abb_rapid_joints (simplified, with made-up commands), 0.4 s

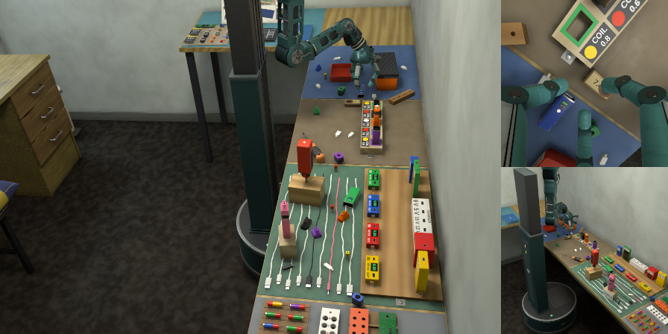R joints -45 -14 114 -30 -73 -148, 309 119 88, 2 -20 -98, -98 -18 1, 47, tips 0 -32 152, 28 16 152, -27 16 152. Torso joints 811. Base. Camera 312 -1774 1148, -21 77 -61, 98 18 -10
MoveAbsJ [-44.7,-13.7,113.9,-30.4,-72.9,-148.0], v10, fine, tool0;
g_MoveTo 47.1;
Set_thumb [0.0,-31.8,152.2];
Set_index [28.0,16.2,152.4];
Set_middle [-27.2,15.7,152.3];
Set_torso [811.2];
Set_base [0.0,0.0,0.0];

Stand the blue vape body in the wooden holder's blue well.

MoveAbsJ [-46.2,-10.8,107.7,-19.3,-66.7,-164.0], v150, fine, tool0;
g_MoveTo 46.8;
Set_thumb [0.0,-31.9,152.2];
Set_index [28.6,16.2,152.4];
Set_middle [-27.4,15.7,152.4];
